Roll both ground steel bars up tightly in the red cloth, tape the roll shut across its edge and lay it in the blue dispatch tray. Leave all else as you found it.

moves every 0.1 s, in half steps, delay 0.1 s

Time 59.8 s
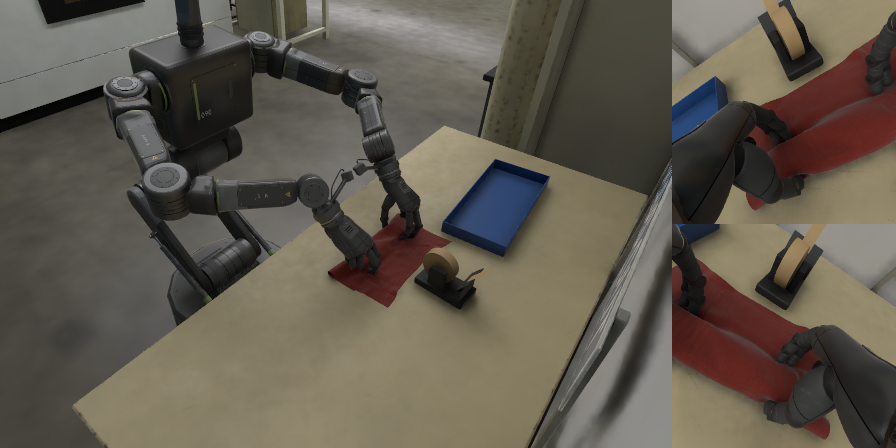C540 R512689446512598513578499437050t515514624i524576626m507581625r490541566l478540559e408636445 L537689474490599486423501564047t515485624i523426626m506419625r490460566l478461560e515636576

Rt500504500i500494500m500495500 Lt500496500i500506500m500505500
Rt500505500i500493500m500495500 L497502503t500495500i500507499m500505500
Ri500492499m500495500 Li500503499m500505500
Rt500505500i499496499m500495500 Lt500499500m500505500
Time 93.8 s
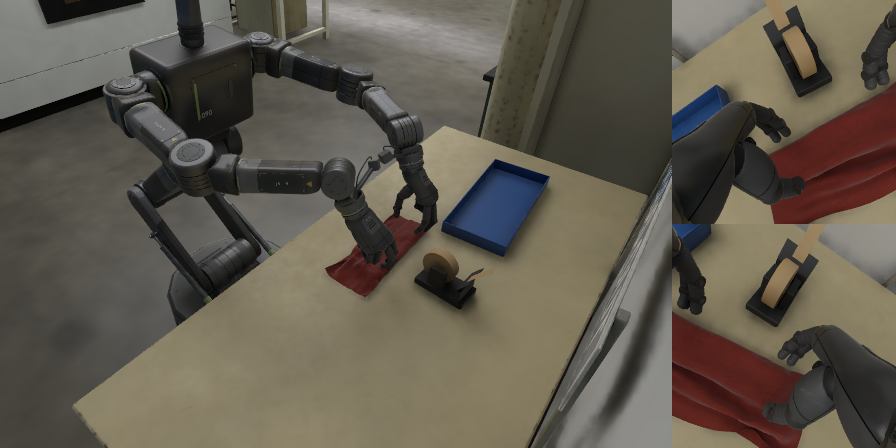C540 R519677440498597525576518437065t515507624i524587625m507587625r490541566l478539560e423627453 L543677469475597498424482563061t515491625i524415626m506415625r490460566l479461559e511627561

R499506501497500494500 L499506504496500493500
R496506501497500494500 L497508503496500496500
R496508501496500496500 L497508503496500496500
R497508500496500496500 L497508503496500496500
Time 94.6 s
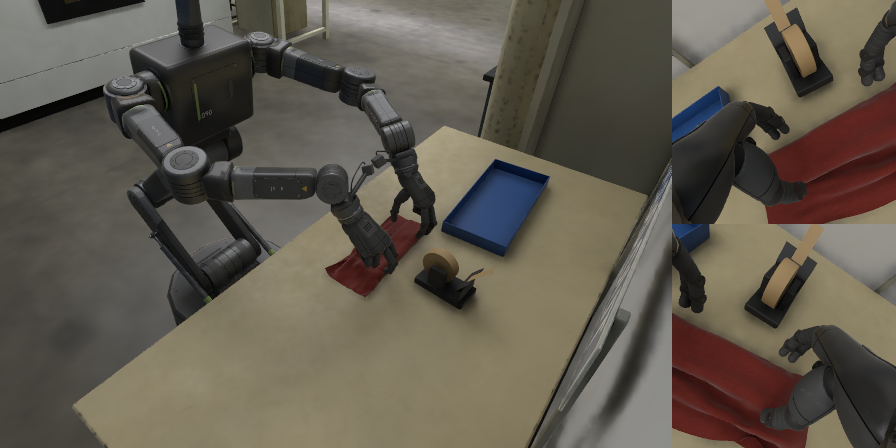C540 R519681440505598519577508437069t515505624i524589625m507589625r490541566l478539560e418630450 L543681469482598492423491564064t515493624i524414626m506413625r490460566l479461559e513630566

R499506501496500496500 L497508503496500496500
R499508501496500496500 L497508503496500496500
R499508501496500496500 L499506501496500496500
R499506501496500496500 L499504501496500496500
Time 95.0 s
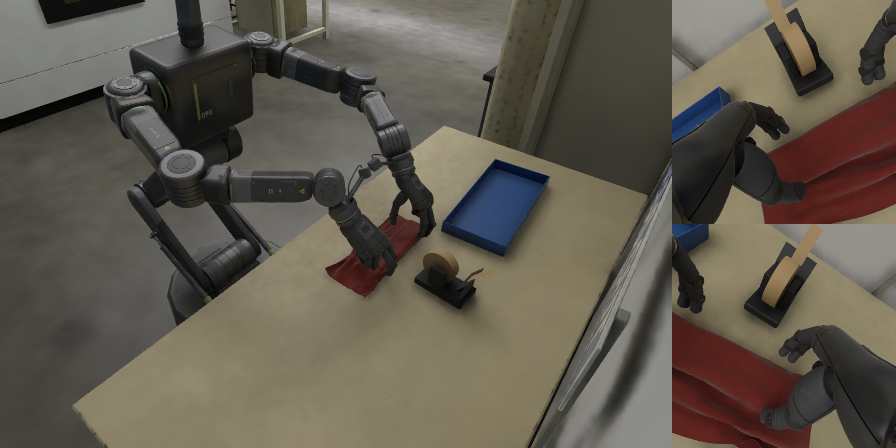C540 R520683440507598516577505437069t515505624i524589625m507589625r490541566l478539560e417631450 L543683469486598489423496564064t515493624i524414626m506413625r490460566l479461559e513631568

R497506503497500494500 L499508501497500497500
R496516501 L497518503
R497524500 L499526501
R499530501 L499530501
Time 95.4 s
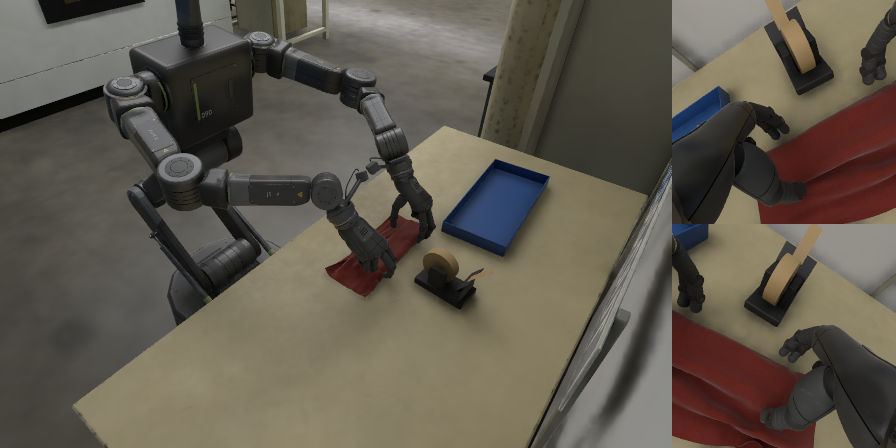C540 R519686440510598515577502437069t515505624i524589625m507589625r490541566l478539560e416633449 L543686469487598488423498564064t515493624i524414626m506413625r490460566l479461559e513633569

R499524501t500505500i500496500m500496500 L499524501t500495500i500503500m500504500
R499514501t500506500i500495500m500495500 L499512501500498497500t500494500i500504500m500505500
R499508501500500500500t500506500i500495500m500495501 L497508503500498497500i500504500m500505501
R499508501500500500500t500505500i500495500 Lt500496500i500504500
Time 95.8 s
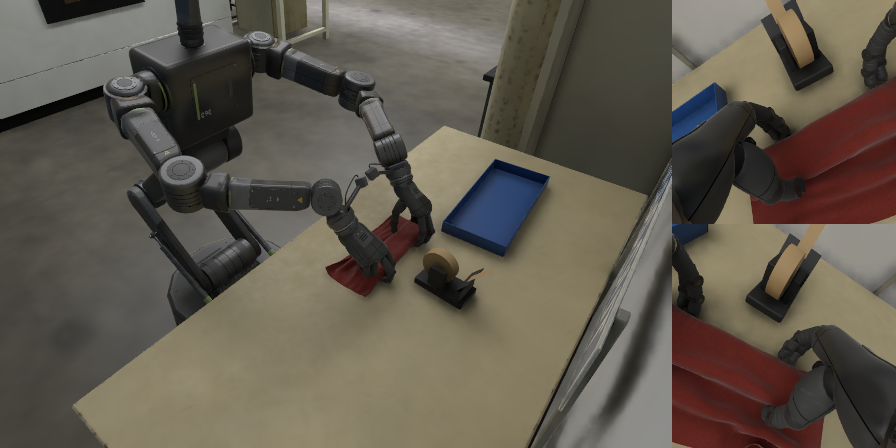C540 R520689440511598514577501437062t515509624i524584625m507587625r490541566l478539560e416635450 L543689469489599487423500563056t515488625i524417626m506415625r490460566l479461559e513635569

R497508503500500500500t500505500i500495500m500495500 L499508501500500500500t500496500i500505500m500505501
R496506504500500500500i500495500m499495500 Li500505500m500505500
R494506503500500500500t500504500i500495500 L497506503500500500500t500496500i500505500m500505500
R496506501500500500500t500504500i500495500m500495501 L496506504500500500500i500506500m500505500
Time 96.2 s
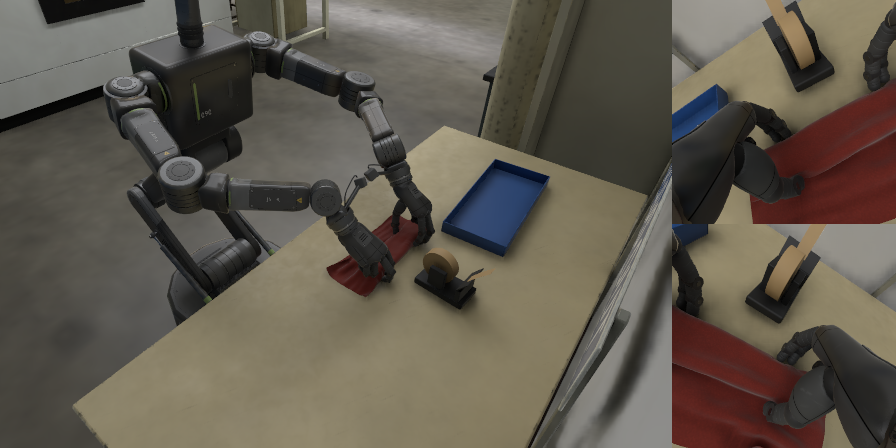C540 R520689440512598513577499437053t515513624i524578625m506584625r490541566l478539560e416635450 L544689469490599486423501563050t515486625i524423626m507418625r490460566l479461559e513635569

Rt500504500i500495500 L497506503500500500500t500496500i500506500
R497504503500500500500t500504500i500495500m500495500 L499506501500500500500t500496500i500506500m500505501
R497506503t500504500i500495500 Li500506500
Rt500504500i500495500m499495500 Lt500495499i500507499m500505500
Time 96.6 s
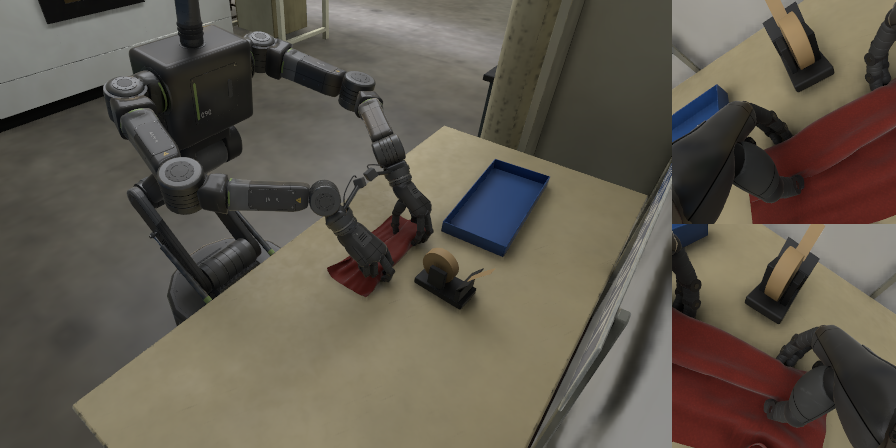C540 R520689439513598512577498437047t515515624i524574626m507579625r490541566l478539560e415636449 L544689469491598485423502563045t515485625i524427626m507423625r490460566l479461559e513635569

Rt500505500i500494500m500495500 L497506503t500499500i500508499m500505500
Rt500501500i499498500 Li500504499m500505500
Ri499498499m500496500 Lm499505500
Rm500496500 Lt500498500i499503499m499505500
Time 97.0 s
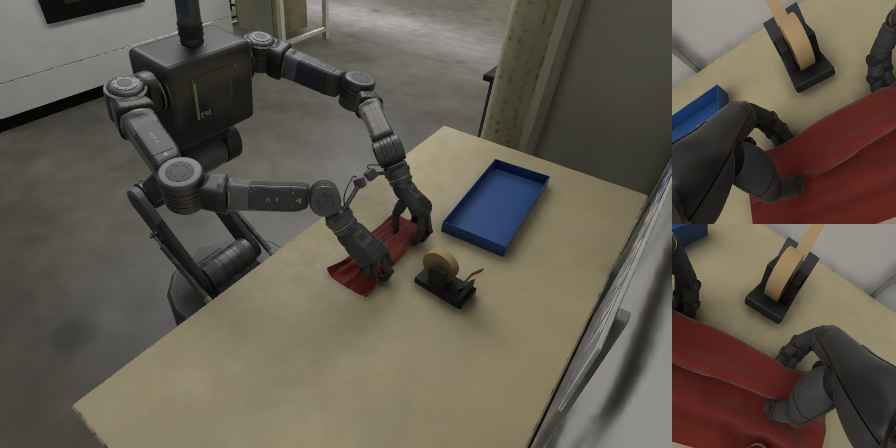C540 R520689439513598513577498437045t515515625i524573626m507575625r490541566l478539560e415635449 L544689469491598485423502563044t515487625i525428626m506428625r490460566l479461559e513635569

Rm500496501 Lm500505500
Ri500499500m500496501 Li499502500m500505500
Rt500501500m500495500 Lm500505500
Rm500495500 Lm500506500
R496498504m499494500 L496498504
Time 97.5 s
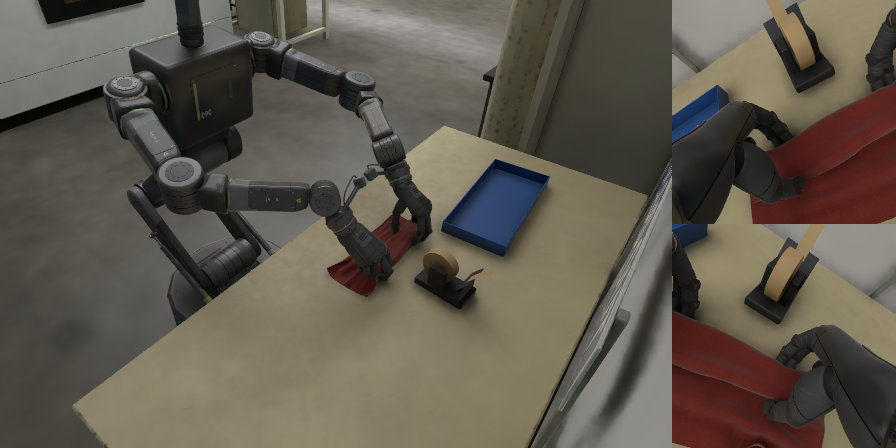C540 R520689439513598512577497437044t515514625i524573626m507573625r490541566l478539560e415635449 L544688469491598485423502563043t515487625i524429626m507429626r490460566l479461559e513635569

R496486504e501486499 L496486504m500506499
R496474504501500504500m499494500 L496474504t500489499i500506499m499505498
R496462501501502504500t500509499i500496499m500495498r500500499 L497462503503500503500t501478496i499511497m499510496r500500497l500500498
R496460501506502506500t501521497i499490498m500490496r500500497l501501498 L497462503506500508500t501472494i499513496m499513495l501500497
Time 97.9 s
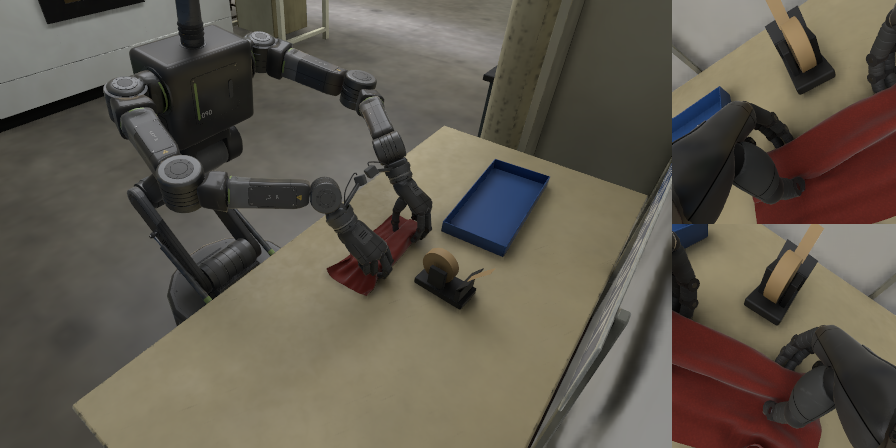C540 R520685440511599513577500436039t515516624i524571625m506568626r490541566l478539560e415632449 L544685469490599486423501563029t516478624i523435625m506434625r490460565l479461559e514633570

R499466501510500510500t502529493i498485497m500487495 L499466501509500511500t500488498i499507499m500507498r500500497e497474477
R500472500511500514500t502525493i499486497m500488496r499500497l501501497 L499470499510500513500t500497500i500504500m500504500r500500497l501499497e493474473
R500474500511500514500t501517494i499489497m500490497r499500497 L500474500511500514500t499512504i501493503m501495503r500500499l500500499e489476469
R499472501511500514500t498486506i501506503m500505504r500500503l500499502 L499472501511500514500t499505503i501498502m500500503r500500504l499500504
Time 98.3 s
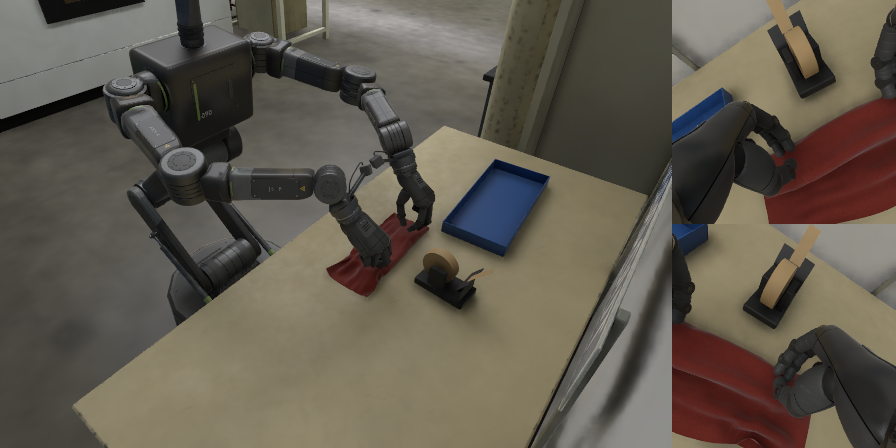C540 R520679440503598520576510436000t517545618i522555622m506554620r490541562l479540556e419628451 L543679469481598493423490563012t516468622i523441624m506441623r490460561l479461555e513628565

R499472501511500514500t498487507i501504503m500503505 L499472501511500514500t499501502i501501501m500501502
R499474501511500514500t499492505m500501504 L499474501511500514500t500495500i500505500m500504500l500500503
R497474500510500513500t500503501i501497501m500496501r500500501 L499476501510500513500t500494500i500505500m500505500
R497482503t500506500i500496500m500495500 L497482500507500507500t500495500i500505500m500505500
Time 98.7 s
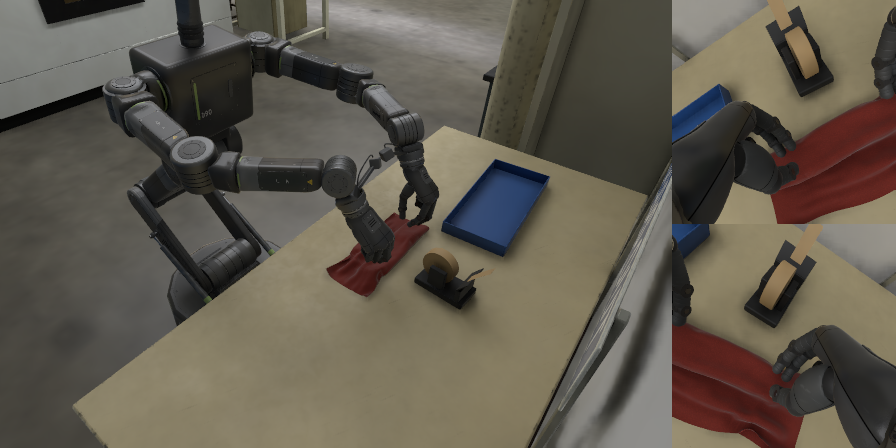C540 R519674440494596528575522438009t515534624i524559625m506556626r490541566l479539559e425624456 L543674470472596500425478562009t515467624i524443625m506443625r490460566l479461560e510624559

R497490503503500503500t500506500i500495500m500494500 L496490501t500496500i500505500m500505500
Rt500505500i500494500 Lt500496500i500505500m500505500
Rt500505500i500495500 L499498501500500500500t500496500
Rt500506498i499497499m500497498 L499498501t500496500
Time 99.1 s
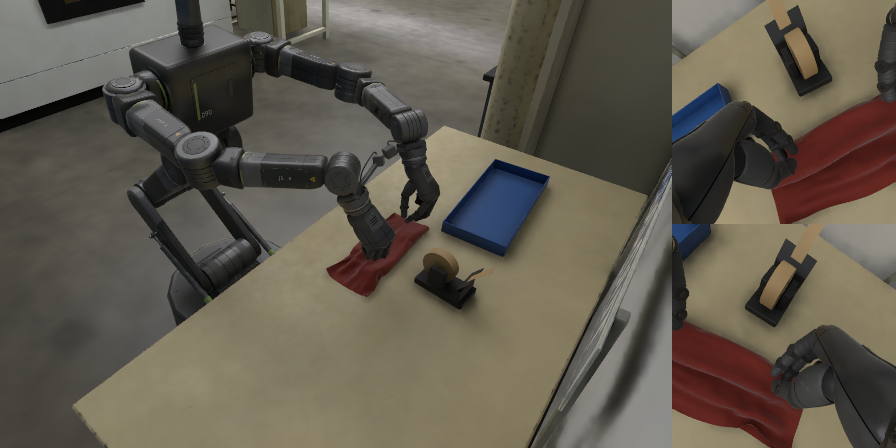C540 R519673440493595529575524438000t515541625i524553626m506551626r490540566l479539559e426624456 L543673470471596502425476562000t515462624i524449626m506449626r490460566l479461560e509624558

Rt501516494i498492497m499492496r500500498l500500498 Lt500496500
Rt502524489i497489495m499489493r500500497l501500497 Lt500496500i500501500
Rt501514494i499493497m499493496r500500497 Lt501489496i498506498m500506497r500500499l500500499
R497500503t500504499i500498499m499498499r500500497l501501497 Lt502479491i497511495m499510494r500500497l501500497
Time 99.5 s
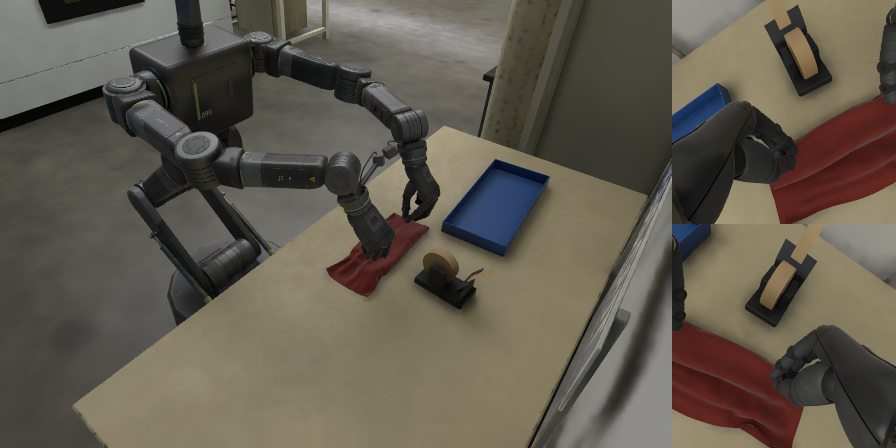C540 R519673440493595529575524438000t516544623i523551625m507549625r490540563l479539557e426624456 L543673469471596502425476562000t515458624i524450626m506450625r490460566l479461560e509623558

Rt500501499i500499500m499500500r500500497 Lt501484493i498508496m499508495
Rt500501499i500499500r500500497l500500498 Lt501490497i499505498m499504498r500500497l501499497
Rr499501498l500501499 Lt500499500i499501500m500501500r500500497l501500497
Lm500501500r500500497l500500498
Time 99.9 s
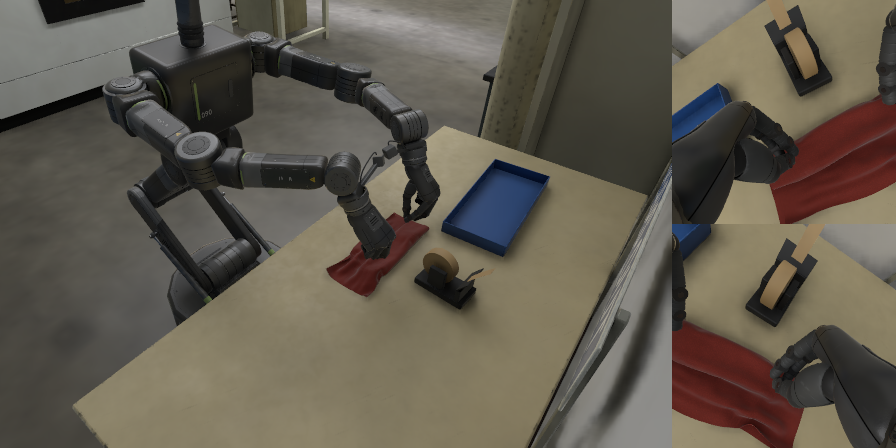C540 R519674440493596529575524438000t516543623i524552626m506550625r490541560l479540554e426624456 L543673469471596502425476562000t515457624i524450626m506451625r490460562l479460556e509623558

Ri499499499 Lt500499499m500501499r500499498l500500498
Rl500500501 Li500502499m500501499l500499499
Rr500500501 Li500502499r499499500l500499500
Rt500501500m499500500 Li500501500m500500499
R496500501499500499500t499490502i501509502m500511502r500500502l500500501 L497500503499500499500t500508501i502491501m501489501r500500502l500500502
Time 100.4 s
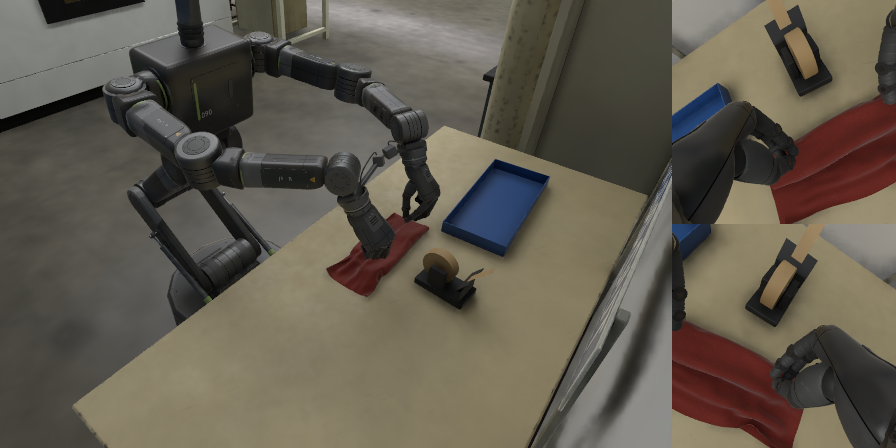C540 R519674440493595529575524438000t516543623i524552625m506550625r490541561l478541555e426624456 L543673469471596502425476562000t515459624i524450626m506450625r490459560l479460554e509624558

R496502501497500497500t499474502i502523502m500527502r500500503l500500502 L497504503497500497500t500524502i501475502m500480502l500500503
R497506503496500496500t500468500i501528500m500529500r500501503 L497506503496500496500t500531501i500471501m500471501r500500502l500500503
R497506503496500496500t500476499i499518499r500500502l500500502 L497506503496500496500i499480499r500500502l500500502
R496508504496500496500i498512499m500511499r500500502 L497508503497500494500i498487498m500485499r500500502l500500502
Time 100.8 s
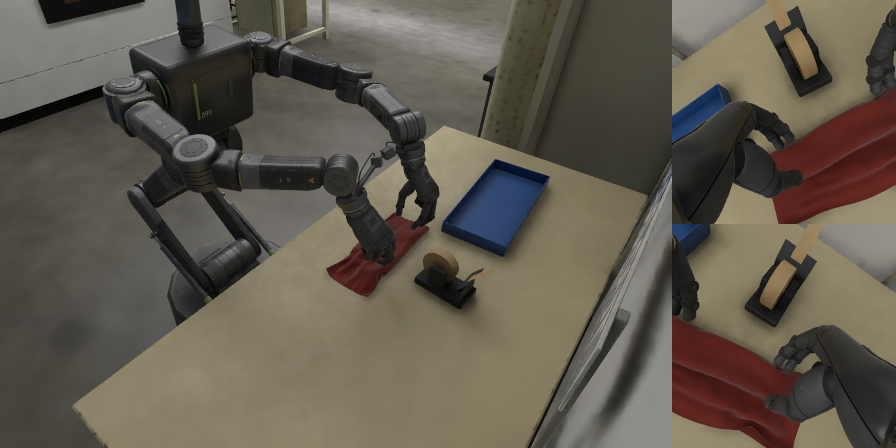C540 R519675440495596526575521438052t515513625i525579626m506579626r490541564l478541557e424625455 L543674469473596499424479562050t515487625i525422627m506422626r490459563l478460557e510625560

R497508503497500494500m501506499l500500501 L497508503497500494500t500504499r500500502
R496508501496500493500 L496508501494500494500r500500502l500501501
R496508501496500493500r500499501l501499501 L497508503494500494500r500500502
R497506503496500496500 L497508503494500494500
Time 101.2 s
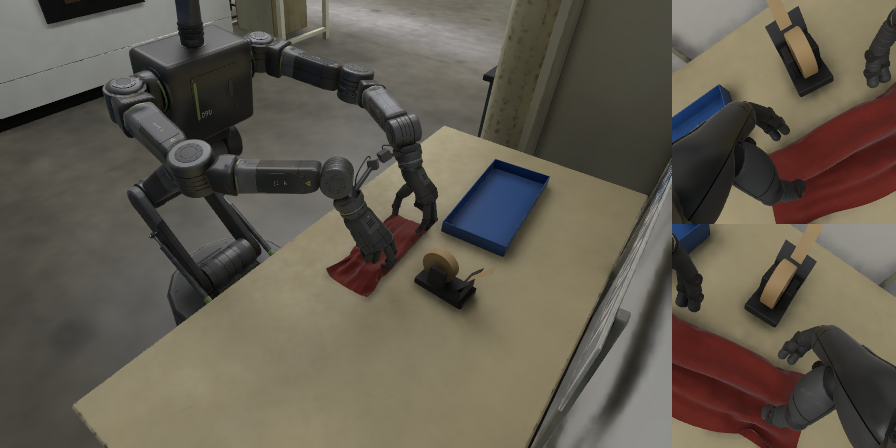C540 R519677440499597524576516437062t515508624i523585626m507585625r490541565l478540558e421627452 L543677469477597497424484563060t515490624i523415626m506415625r490459565l478461559e512627563

R497508503496500496500 L497506503496500496500l501500501
R497508503496500496500l500499501 L497508503496500496500
R496508501494500494500 L496508501497500494500
R497506503496500493500 L497508503496500493500
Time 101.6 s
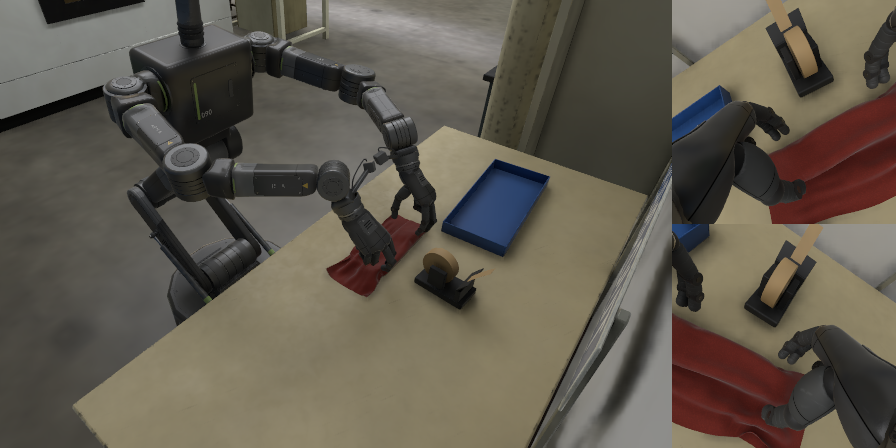C540 R519679440502598521576512437062t515508624i523585626m507585625r490540566l478539559e419628451 L543679470480598494423488563061t515491624i523415626m506415625r490459566l479461560e512628565

R497508500496500493500 L499506501494500494500
R499508501497500494500 L499508501494500494500
R497508503496500496500 L496508501496500496500
R497508503496500496500 L496508501496500496500
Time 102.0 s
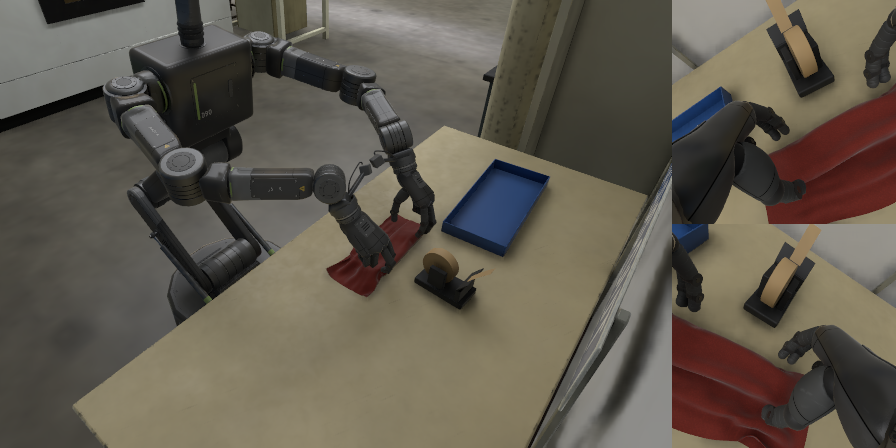C540 R519681440506598518577507436062t515508624i523585626m507585625r490540566l478539560e417630450 L543681469484598491423493563061t515491624i523415626m506415625r490459566l479461560e513630567

R496508501494500494500e494502494 L497508503496500496500
R496506501494500494500 L497508503496500493500
R499506501497500494500 L499506501496500493500
R499506504497500494500 L499506501496500496500
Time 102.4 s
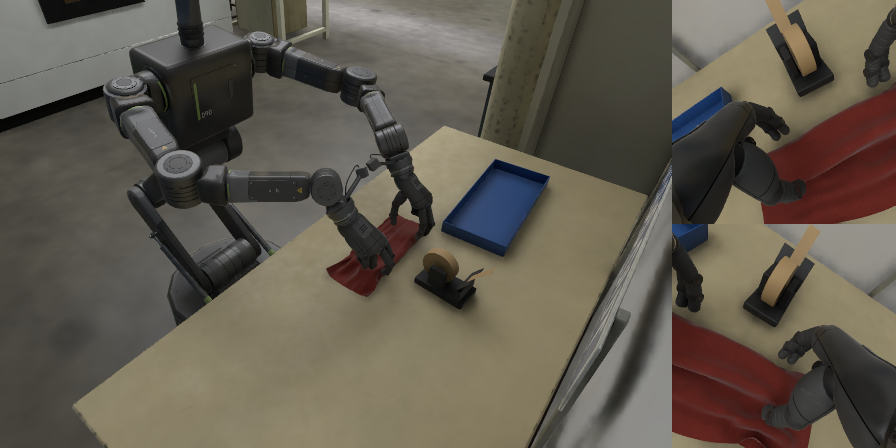C540 R519683440509598515577502436062t515508624i523585626m507585625r490540566l478539560e416631449 L543683469488598488423498563061t515491624i523415626m506415625r490459566l479461560e514631569

R499510501 L499510501497500497500
R497514500497500497500 L497516503
R497522500 L497522503
R497526503 L499526501e497508494
